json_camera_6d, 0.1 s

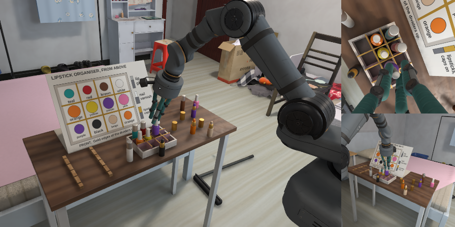R -63 18 991, -32 73 60, -78 -57 28, 19. Base. Camera 1375, 6 -87 -48
{"arm": {"position": [-0.063, 0.018, 0.991], "rotation": [-0.545, 0.375, -0.750, -0.775, -0.566, 0.280], "gripper": 0.019}, "base": [0.000, 0.000, 0.000]}

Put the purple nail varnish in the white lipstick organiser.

{"arm": {"position": [-0.063, 0.036, 1.000], "rotation": [-0.545, 0.375, -0.750, -0.776, -0.565, 0.281], "gripper": 0.011}, "base": [0.000, 0.000, 0.000]}
